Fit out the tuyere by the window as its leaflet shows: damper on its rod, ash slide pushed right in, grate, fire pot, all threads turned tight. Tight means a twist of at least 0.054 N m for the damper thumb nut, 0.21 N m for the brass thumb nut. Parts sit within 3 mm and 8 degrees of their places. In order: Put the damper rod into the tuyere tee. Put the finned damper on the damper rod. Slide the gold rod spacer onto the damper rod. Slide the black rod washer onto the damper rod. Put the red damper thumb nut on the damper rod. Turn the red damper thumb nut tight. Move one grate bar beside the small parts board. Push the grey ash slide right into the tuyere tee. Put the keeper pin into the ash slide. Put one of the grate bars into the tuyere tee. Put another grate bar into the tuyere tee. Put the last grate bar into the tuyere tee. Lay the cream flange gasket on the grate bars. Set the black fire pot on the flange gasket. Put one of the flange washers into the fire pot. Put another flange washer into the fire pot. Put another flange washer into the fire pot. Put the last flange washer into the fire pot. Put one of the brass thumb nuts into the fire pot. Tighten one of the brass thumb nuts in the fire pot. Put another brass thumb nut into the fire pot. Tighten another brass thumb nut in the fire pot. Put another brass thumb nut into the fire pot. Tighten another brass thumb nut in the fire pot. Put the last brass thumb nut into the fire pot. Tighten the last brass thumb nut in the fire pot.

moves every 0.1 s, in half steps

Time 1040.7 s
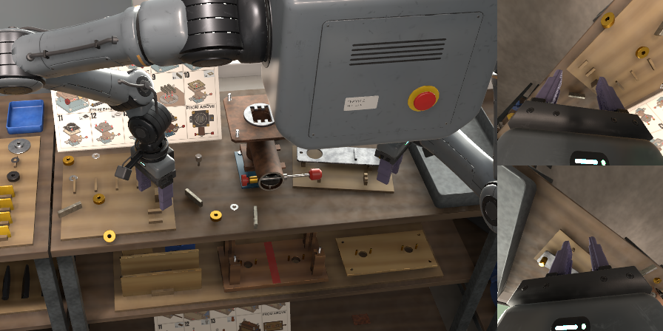C543 R590793551500600501441500419034e623726468 L458793529500600500432500573065e410677493

R471510550516488505500
R455514571524480508500e519516551
R438516584529474512500e532516570 L498500500
R432516590531470516500e537514583
R426516585529464522500e536508593
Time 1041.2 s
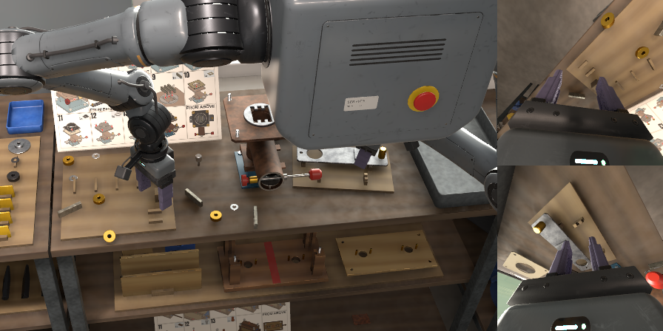C543 R577797571489597522458516411034e631730484 L458793529500600500432500573065e410677493

R427518573522462526500e540502601
R440520560514462527500e541492605
R463520544504464524500e543484605
R488520527495468522500e544474601
R513518515487474519500e542468591
